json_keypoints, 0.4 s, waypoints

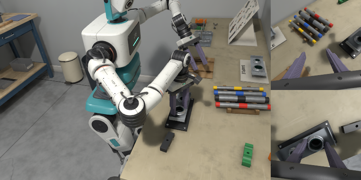R 383 -194 910, 0 0 -100, -64 -77 0, 60. L 461 98 978, 48 -35 -80, -58 -81 0, 70. Base. Camera 453 -966 1584, -27 77 -58, 96 26 -10
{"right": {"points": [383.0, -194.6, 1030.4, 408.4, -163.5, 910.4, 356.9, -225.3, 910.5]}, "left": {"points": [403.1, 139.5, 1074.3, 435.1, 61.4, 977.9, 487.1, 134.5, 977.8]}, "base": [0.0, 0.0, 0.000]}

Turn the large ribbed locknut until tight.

{"right": {"points": [383.8, -195.2, 1030.5, 431.0, -190.8, 910.4, 336.0, -199.0, 910.6]}, "left": {"points": [403.2, 139.4, 1074.2, 435.2, 61.4, 977.8, 487.2, 134.4, 977.6]}, "base": [0.0, -0.1, 0.000]}
